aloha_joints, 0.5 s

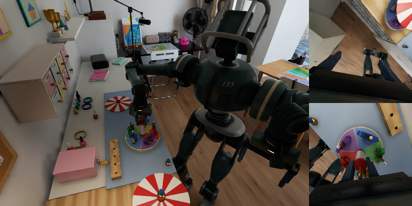R joints 76 63 -75 125 -94 96 -158, 365 -243 125, 0 0 -100, 64 -77 0, 33. L joints -15 120 30 121 -59 85 -138, 344 303 268, 0 0 -100, 0 -100 0, 110. Torso joints 414. Base. Camera 795 296 744, -57 -58 -58, -71 70 -1
[-0.267, 2.100, 0.527, 2.120, -1.027, 1.478, -2.407, 1.00, 1.329, 1.094, -1.312, 2.187, -1.635, 1.672, -2.765, 0.30, 0.414, 0.000, 0.000, 0.000]

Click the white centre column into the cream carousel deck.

[-0.270, 2.103, 0.528, 2.118, -1.026, 1.477, -2.408, 1.00, 1.314, 1.086, -1.322, 2.178, -1.655, 1.659, -2.767, 0.00, 0.413, 0.000, 0.000, 0.000]
